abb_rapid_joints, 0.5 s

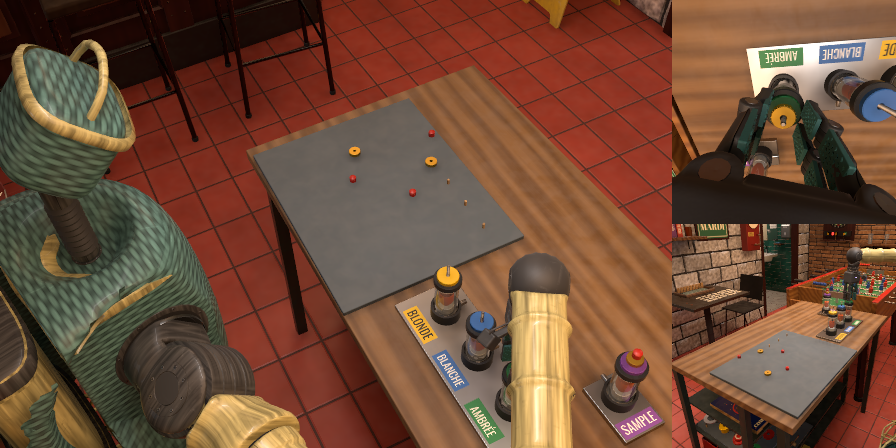R joints 126 85 60 128 -84 -93 77, 523 -443 1005, 0 0 -100, 57 82 0, 36. Torso joints 624. Base. Camera -52 -791 2124, 37 54 -76, 77 -63 -7
MoveAbsJ [126.3,85.0,60.5,127.7,-83.5,-93.3,76.9], vmax, fine, tool0;
g_MoveTo 35.6;
Set_torso [624.3];
Set_base [0.0,0.0,0.0];

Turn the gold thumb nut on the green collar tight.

MoveAbsJ [122.3,85.2,64.8,127.8,-83.8,-93.7,20.4], vmax, fine, tool0;
Set_base [0.0,0.1,0.0];
